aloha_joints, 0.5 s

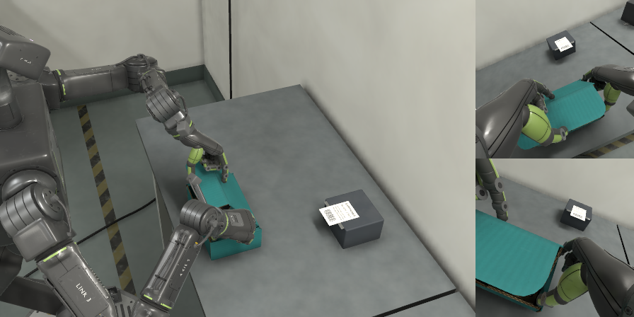R joints 28 47 -21 121 51 -78 46, 468 -202 85, -1 35 -94, 100 2 0, 54, tips 17 -1 125, 15 93 125, 6 44 72, -10 40 65, -21 40 58. L joints 82 11 -72 106 57 -92 97, 434 -95 175, -15 -33 -93, -99 -2 16, 38, tips 15 -15 124, 15 -91 126, 6 -44 73, -10 -40 65, -21 -39 59. Torso joints 361. Base. Camera 194 -1085 1165, 23 71 -67, 95 -31 0
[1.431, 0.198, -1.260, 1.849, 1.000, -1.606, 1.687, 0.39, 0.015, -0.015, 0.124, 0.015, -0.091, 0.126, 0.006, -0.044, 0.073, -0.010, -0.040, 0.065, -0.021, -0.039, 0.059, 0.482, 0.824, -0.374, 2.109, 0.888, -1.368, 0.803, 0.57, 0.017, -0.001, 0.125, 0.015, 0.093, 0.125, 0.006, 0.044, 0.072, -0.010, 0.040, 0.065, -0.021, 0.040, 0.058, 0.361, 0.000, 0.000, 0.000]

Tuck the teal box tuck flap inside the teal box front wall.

[1.377, 0.236, -1.386, 2.041, 0.692, -1.574, 1.824, 0.23, 0.015, -0.020, 0.124, 0.015, -0.085, 0.126, 0.006, -0.044, 0.072, -0.010, -0.040, 0.063, -0.021, -0.039, 0.057, 0.475, 0.819, -0.384, 2.095, 0.886, -1.367, 0.797, 0.58, 0.015, -0.001, 0.125, 0.015, 0.095, 0.125, 0.006, 0.044, 0.072, -0.010, 0.040, 0.065, -0.021, 0.040, 0.058, 0.362, 0.000, 0.000, 0.000]
